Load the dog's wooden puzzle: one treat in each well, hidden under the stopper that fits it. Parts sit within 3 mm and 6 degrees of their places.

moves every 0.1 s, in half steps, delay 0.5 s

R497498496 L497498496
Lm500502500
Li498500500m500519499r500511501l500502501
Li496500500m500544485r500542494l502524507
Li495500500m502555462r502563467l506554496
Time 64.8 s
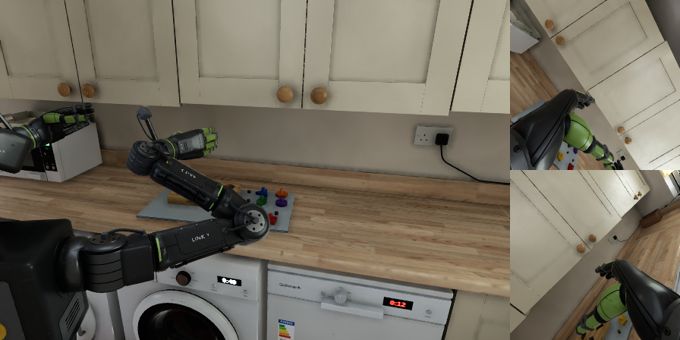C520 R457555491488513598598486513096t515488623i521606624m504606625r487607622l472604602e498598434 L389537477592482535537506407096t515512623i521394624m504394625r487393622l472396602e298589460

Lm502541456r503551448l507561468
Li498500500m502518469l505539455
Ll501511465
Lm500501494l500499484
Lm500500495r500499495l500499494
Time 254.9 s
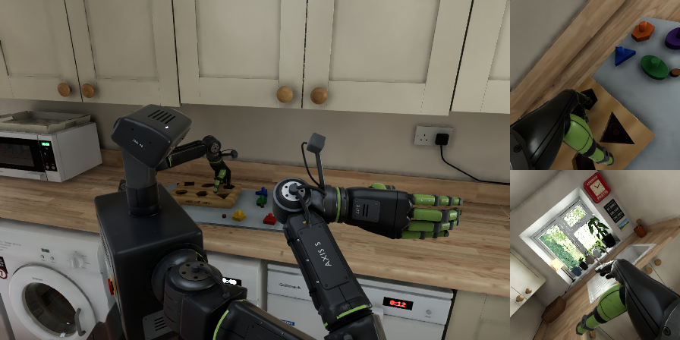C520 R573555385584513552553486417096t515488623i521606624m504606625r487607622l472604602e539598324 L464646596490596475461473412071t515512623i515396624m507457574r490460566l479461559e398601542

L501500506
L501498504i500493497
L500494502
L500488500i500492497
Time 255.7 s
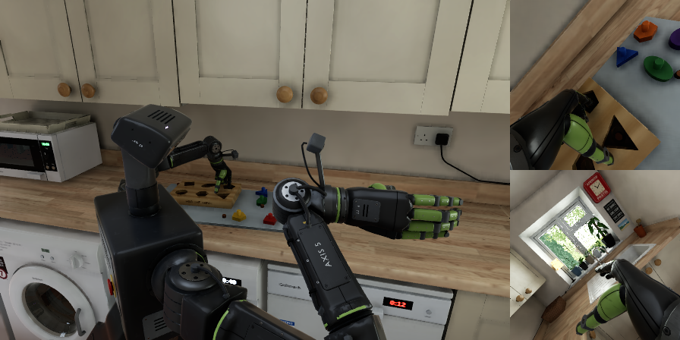C520 R573555385584513552553486417096t515488623i521606624m504606625r487607622l472604602e539598324 L465647598490596475461473412070t515512623i515398625m507457574r490460566l479461559e400602543

hold
hold
hold
hold
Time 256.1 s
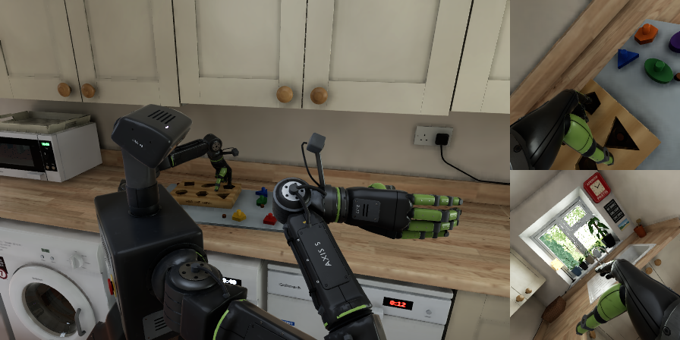C520 R573555385584513552553486417096t515488623i521606624m504606625r487607622l472604602e539598324 L465644599490596475461473412072t515512623i515394623m507457574r490460566l479461559e401601543

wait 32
L499488496
L499478492
L495476481
L491478467
L485484446
L480488428
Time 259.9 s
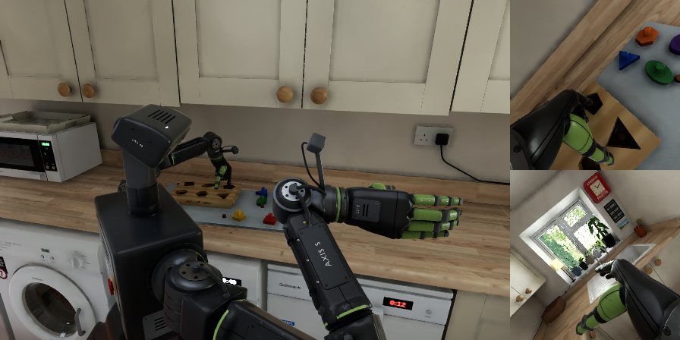C520 R573555385584513552553486417096t515488623i521606624m504606625r487607622l472604602e539598324 L465642599490596475461473412070t515512623i515398625m507457574r490460566l479461559e401601543

L479496420
L481502422
L484510438
L489516457
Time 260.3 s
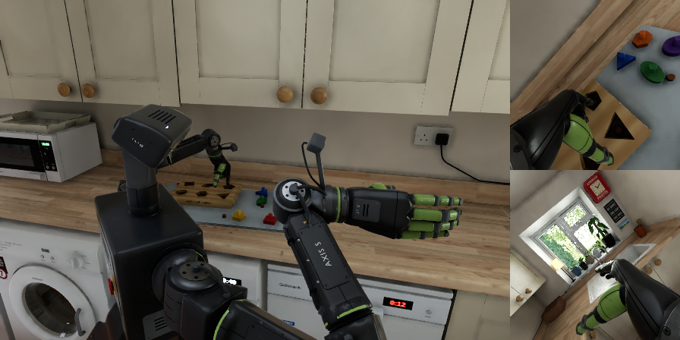C520 R573555385584513552553486417096t515488623i521606624m504606625r487607622l472604602e539598324 L464638594490596475461473412070t515512623i515398625m507457574r490460566l479461559e399600542

L496520476
L498522488
L499520494
L500518498
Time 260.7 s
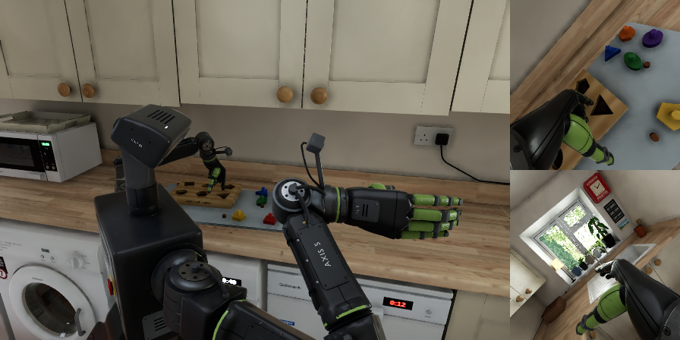C520 R573555385585513552553486417096t515488623i521606624m504606625r487607622l472604602e539598324 L460638578490596476461474412070t515512623i515398625m507457574r490460566l479461559e387598539

hold
hold
hold
L500498498
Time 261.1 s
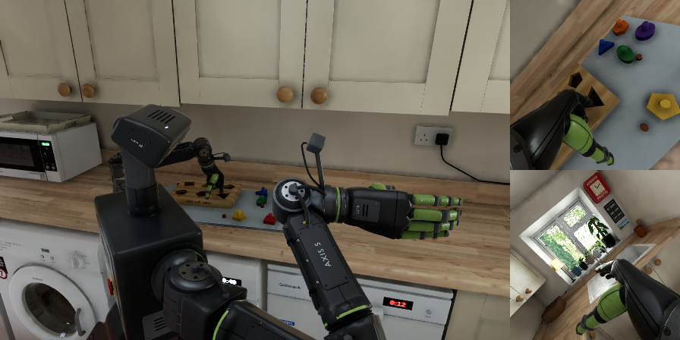C520 R573555385584513552553486417096t515488623i521606624m504606625r487607622l472604602e539598324 L459643573490596475461473412070t515512623i515398625m507457574r490460566l479461559e383598537

hold
hold
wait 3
L500498500
hold
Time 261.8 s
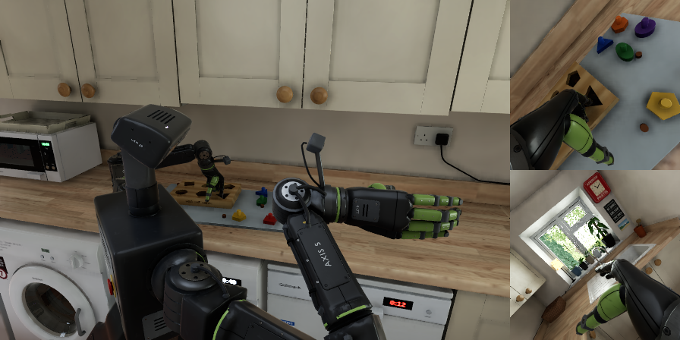C520 R573555385584513552553486417096t515488623i521606624m504606625r487607622l472604602e539598324 L459645573490596475461473412070t515512623i515398625m507457574r490460566l479461559e383598537

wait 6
L500502500
L502506502
L502506502
L502506500
L502504500
L502502500
L504502499
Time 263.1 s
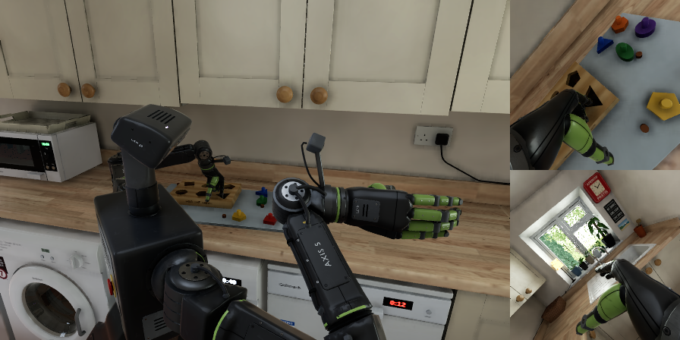C520 R573555385584513552553486417096t515488623i521606624m504606625r487607622l472604602e539598324 L459645574490596475461473412070t515512623i515398625m507457574r490460566l479461559e383598537

L504502501i500495498
L504502501i501494498
L504502501
L502500500i501493498
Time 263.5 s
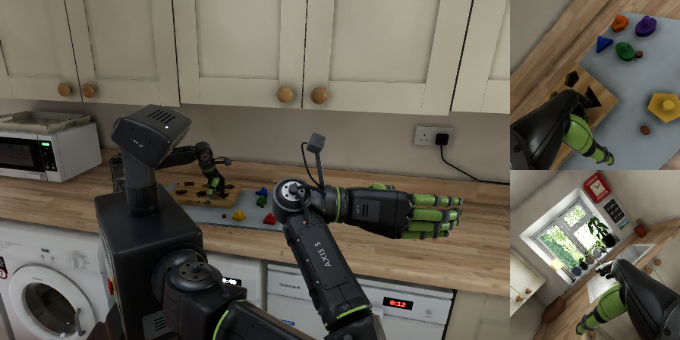C520 R573555385584513552553486417096t515488623i521606624m504606625r487607622l472604602e539598324 L460647574490596475461473412070t515512623i515398625m507457574r490460566l479461559e384598537

L500496500
L500490500
L500484500
L500478502i500502501
